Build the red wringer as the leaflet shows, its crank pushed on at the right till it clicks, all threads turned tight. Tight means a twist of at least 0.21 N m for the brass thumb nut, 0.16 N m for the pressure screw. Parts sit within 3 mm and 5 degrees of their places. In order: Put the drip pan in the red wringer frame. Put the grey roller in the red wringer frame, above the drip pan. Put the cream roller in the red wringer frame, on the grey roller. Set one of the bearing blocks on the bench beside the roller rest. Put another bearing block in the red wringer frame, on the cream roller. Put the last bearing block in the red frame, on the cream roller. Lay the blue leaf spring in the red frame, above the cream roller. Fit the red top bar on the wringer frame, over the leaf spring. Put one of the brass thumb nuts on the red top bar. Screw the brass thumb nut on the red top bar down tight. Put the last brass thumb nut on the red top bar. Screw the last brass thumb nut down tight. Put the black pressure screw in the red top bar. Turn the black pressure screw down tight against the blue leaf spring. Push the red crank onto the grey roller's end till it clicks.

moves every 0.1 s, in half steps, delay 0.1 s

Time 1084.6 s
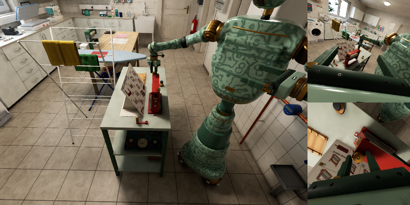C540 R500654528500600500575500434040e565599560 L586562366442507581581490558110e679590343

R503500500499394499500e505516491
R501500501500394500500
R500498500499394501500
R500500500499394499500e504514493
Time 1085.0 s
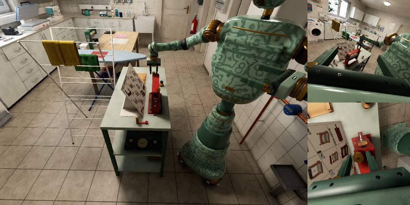C540 R500654528500600500600500507040e566602559 L586562366442507581581490558110e679590343

R500500500499394499500
R500500500500394500500
R500498500499394501500e505514491
R501498499497394500500
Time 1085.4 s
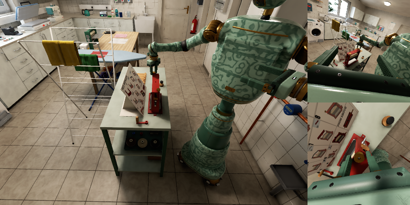C540 R500654528500600500566500575040e566604557 L586562366442507581581490558110e679590343

R501500499499394499500e501516490
R500500500500394500500
R500500500500394500500
R500500500499394499500e503512489
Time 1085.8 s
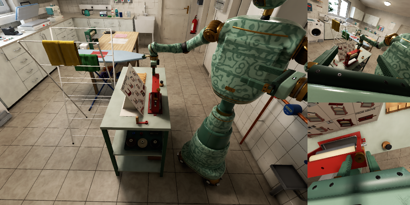C540 R500654528500600500493500600040e567607555 L586563366442507581581490558110e679591343

R500500500499394499500
R500498500499418501500
R501498501499458501500
hold
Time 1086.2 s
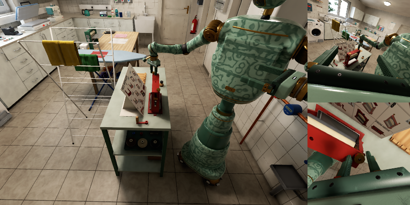C540 R500654528500600500429500570040e567609553 L586562366442507581581490558110e679590343

hold
hold
R500500500500502500460
hold
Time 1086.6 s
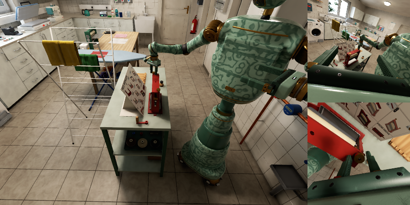C540 R500654528500600500426500567040e568610553 L586562366442507581581490558110e679590343

R503500497
hold
R503500497500522500500
R503500497500564500500e499496504
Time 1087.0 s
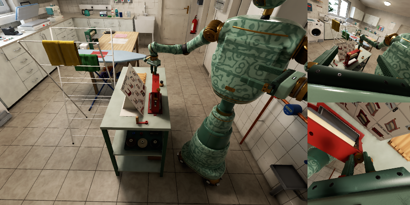C540 R500654528500600500427500569025e567610553 L586562366442507581581490558110e679590343

R503500497500596500500
R503500497501608499500e497490509
R503500497501608499500
R503500497501608501500
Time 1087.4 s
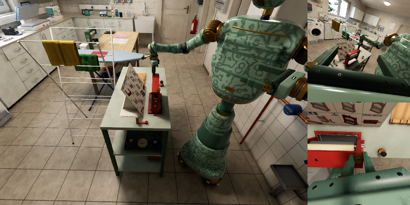C540 R500654529500600500486500599025e567608555 L586562367442507581581490558110e679590343

R503500497501608501500e500488508
R504500496501606499500
R504500496501608499500
R504500496501608499500e496488507
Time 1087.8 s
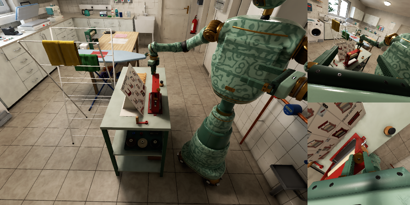C540 R500654529500600500560501580025e567605557 L586562367442507581581490558110e679590343

R504500496501608499500
R503500494501608499500
R501500496501608499500e494488506
R501500496500608500500
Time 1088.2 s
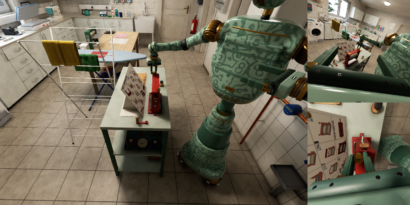C540 R500654529500600500599500514025e566602559 L586562367442507581581490558110e679590343

R501500496501608501500
R501500496501608501500
R500500494500610500500e496488504
R498500496500608500500
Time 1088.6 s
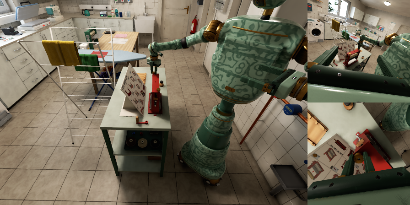C540 R500654529500600500580500440025e566599560 L586562366442507581581490558110e679590343

R498500496501608501500
R498500496501608501500e496490504
R499500499501608501500
R499500499501608501500
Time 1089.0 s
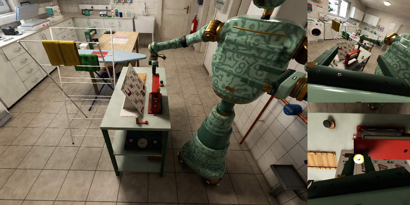C540 R500654528500600500513500401025e565597561 L586562366442507581581490558110e679590343

R499500499501608501500
R497500500501608501500e494488503
R497500500503606500500
R499500501503606500500
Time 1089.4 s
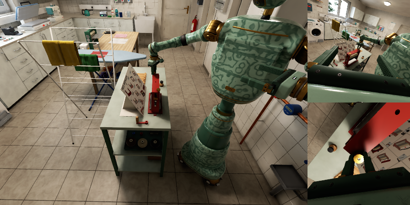C540 R500654528500600499439500421025e564594562 L586562366442507581581490558110e679590343

R499500501503606500500e496490504
R499500501503608500500
R499500501503584500500
R500500503503542500500
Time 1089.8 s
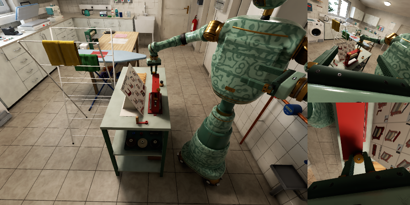C540 R500654528500600499401500486025e563592563 L586562366442507581581490558110e679590343

hold
hold
hold
R500500503501500501515
hold
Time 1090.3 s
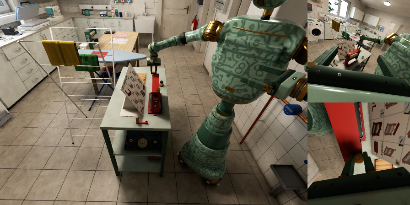C540 R500654528500600499400500496025e563591563 L586562366442507581581490558110e679590343

hold
hold
R501498499501476499500
R501498499500434497500
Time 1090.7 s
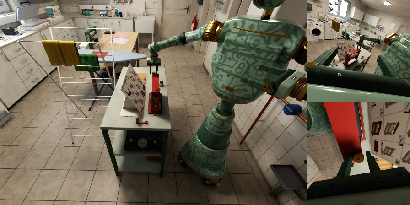C540 R500654528500600500400500496040e563591564 L586562366442507581581490558110e679590343

R500500500499404499500
R500500500499394499500e504518493
R500500500500392500500
R501500499500394500500
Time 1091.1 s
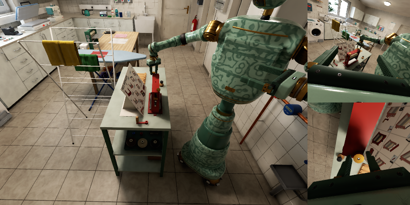C540 R500654528500600500420500440040e563593563 L586562366442507581581490558110e679590343

R501500499499394499500
R500500500499394499500e504516493
R500500500499394499500
R501500499499394499500
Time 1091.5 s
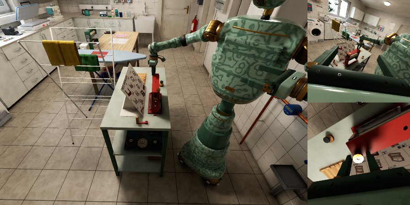C540 R500654528500600500486500401040e564596562 L586562366442507581581490558110e679590343

R503500500500394500500
R500498500500394500500e506516494
R500498500499394499500
R500500500499394499500
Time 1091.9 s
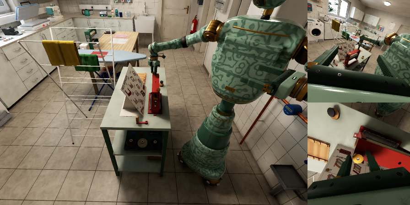C540 R500654528500600500560500420040e565598560 L586562366442507581581490558110e679590343

R500500500500394500500e504514493
R500500500500394500500
R500500500499394499500
R500500500499394499500e504514493
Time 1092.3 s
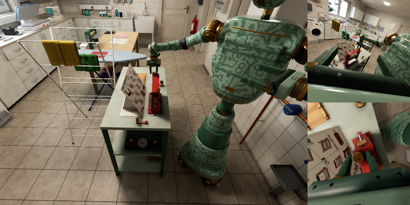C540 R500654528500600500599500486040e566601559 L586562366442507581581490558110e679590343

R500500500497394500500
R501498499499394501500
R503498500500394500500e505514491
R501500501500394500500
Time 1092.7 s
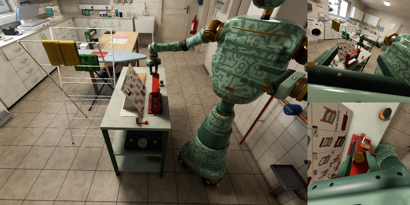C540 R500654528500600500580500560040e566604558 L586562366442507581581490558110e679590343

R500500500499394499500
R500500500499392499500e501514490
R500500500499392499500
R500500500499394501500
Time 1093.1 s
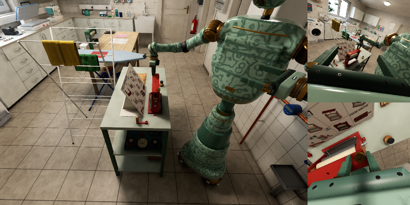C540 R500654528500600500514500599040e567606556 L586562366442507581581490558110e679590343

R501498499499394501500e504514490
R501498499499396499500
R500500500499418499500
R500500500500460500500
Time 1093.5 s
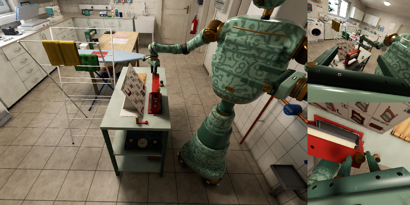C540 R500654528500600500440500580040e567609554 L586562366442507581581490558110e679590343

hold
R501498501500500500500
hold
R500500500
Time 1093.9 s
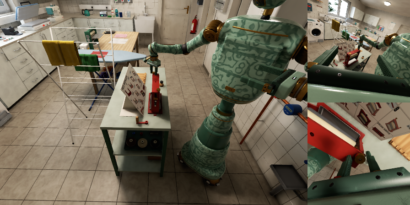C540 R500654528500600500427500568040e567609554 L586562366442507581581490558110e679590343

R500500500500500500460
hold
hold
hold
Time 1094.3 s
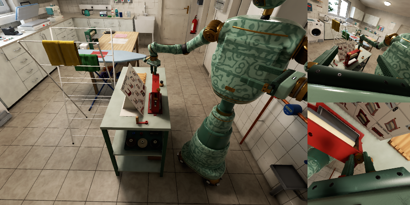C540 R500654528500600500427500568025e567609554 L586562366442507581581490558110e679590343

R504500496500524500500e501504499
R503500497500566500500
R503500497500594500500
R504500496500604500500e502490507
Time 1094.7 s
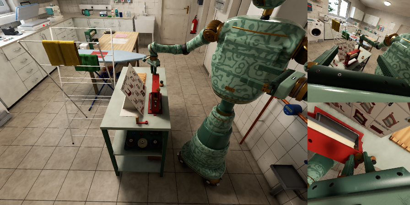C540 R500654528500600500443500582025e567609554 L586562366442507581581490558110e679590343

R504500496501608501500
R504500496501608501500
R504500496501608501500e500490508
R506500494500608500500
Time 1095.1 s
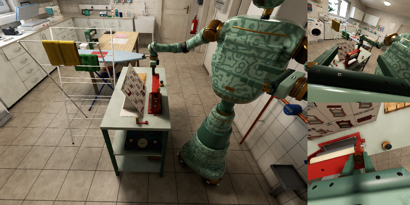C540 R500654529500600500516500599025e567606556 L586562367442507581581490558110e679590343

R506500494500608500500
R504500493500606500500e496490507
R504500493500608500500e497492506
R504500493500608500500e497490506
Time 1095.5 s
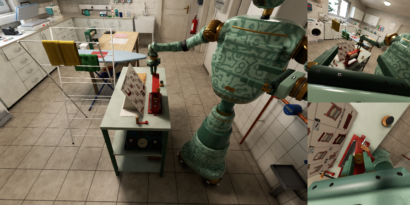C540 R500654529499600500581500558025e567604558 L586562367442507581581490558110e679590343

R504500493500608500500e496486507
R501500493500606500500e494488506
R501500493500606500500
R501500493500608500500
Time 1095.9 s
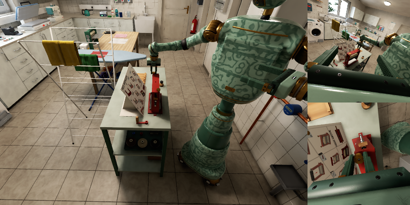C540 R500654529500600500599500484025e566601559 L586562367442507581581490558110e679590343

R501500493500608500500e496488504
R500500494500608500500
R498500493501608501500
R497500494501608501500
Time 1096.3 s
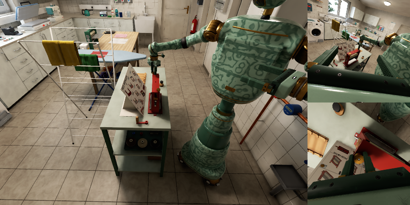C540 R501654529500600500559500419025e565598560 L586562367442507581581490558110e679590343

R498500496501608501500e496492504
R497500497501608501500
R497500497501606501500
R497500497501608501500
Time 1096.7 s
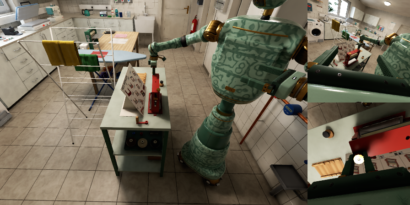C540 R501654528501600500484500401025e564596562 L586562366442507581581490558110e679591343

R497500500503608503500e497490503
R497500500503608503500
R497500500501608501500
R499500501501608501500
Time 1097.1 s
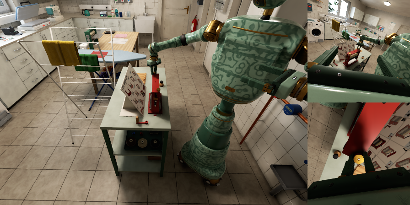C540 R500654528500600500419500441025e564593563 L586562366442507581581490558110e679590343

R499500501503584500500
R499500501503542500500
hold
hold
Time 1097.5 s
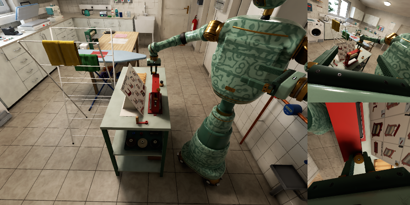C540 R500655528500600500400500495025e563591563 L586562366442507581581490558110e679590343

R500498503500500500515
hold
hold
hold
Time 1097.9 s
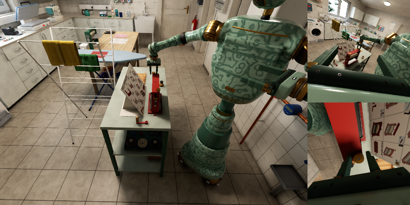C540 R500654528500600499400500496040e563591563 L586562366442507581581490558110e679590343

R501500499500492500500
R501500499500456500500e501512496
R501500499500416500500
R500500500500398500500
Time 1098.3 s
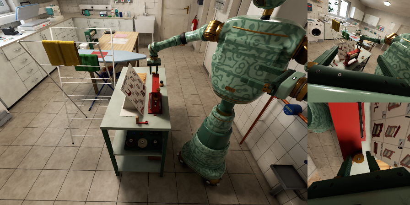C540 R500654528500600500402500482040e563592563 L586562366442507581581490558110e679590343

R500500500500394500500
R500500500499394499500e504516493
R501500499499394499500
R501500499500394500500
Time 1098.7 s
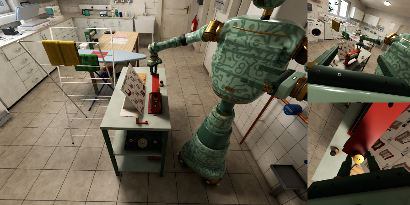C540 R500654528500600500442500419040e564594562 L586562366442507581581490558110e679590343

R500500500500394500500
R500498500499394499500e503514494
R501498501499394499500
R500500500500394500500
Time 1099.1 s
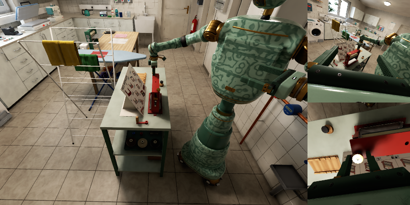C540 R500654528500600500516500401040e565597561 L586562366442507581581490558110e679590343

R500500500500394500500e504514493
R500500500500394500500
R500500500499394499500
R501500499499394499500e504514493
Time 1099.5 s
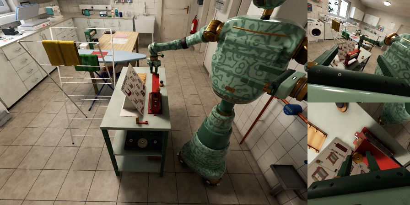C540 R500654528500600500581500441040e565600560 L586562366442507581581490558110e679590343

R500500500500394500500
R500498500499392501500
R503500500499392499500e504512493
R503500500499394499500
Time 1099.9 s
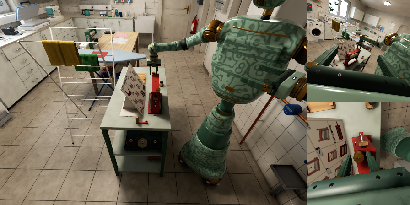C540 R500654528500600500599500516040e566602558 L586562366442507581581490558110e679590343

R500500500500402500500
R500498500500438500500
R500498500500476500500
hold
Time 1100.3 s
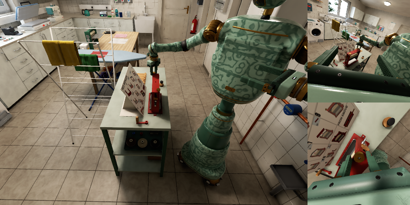C540 R500655528500600500568500573040e566604557 L586562366442507581581490558110e679590343

R500500500
R500500500500502500460
hold
hold
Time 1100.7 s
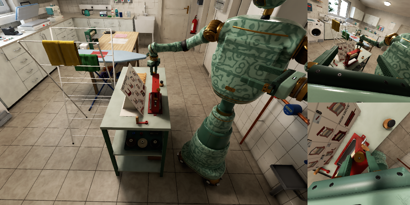C540 R500655528500600501567499574028e566604557 L586562366442507581581490558110e679590343

R498498496499500501500
R498498496499506501500
R500498497499542501500e501504499
R499498499499580501500
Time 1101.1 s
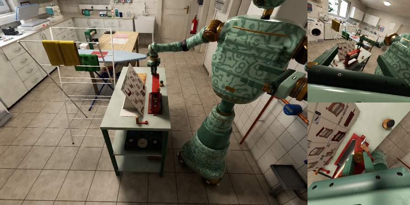C540 R500655528500600500568499573025e566604557 L586562366442507581581490558110e679590343

R499498499500598503500
R499498499501602501500
R500498497501600501500e497492506
R501498499501600501500
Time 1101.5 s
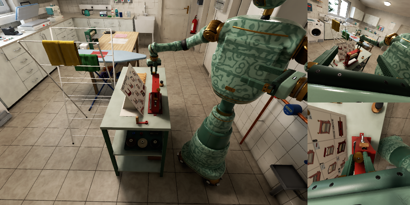C540 R500655528500600500599500516025e566602559 L586562366442507581581490558110e679590343

R501498499501602501500
R501498499501602501500
R503498500501602501500e497492503
R503498500501600501500
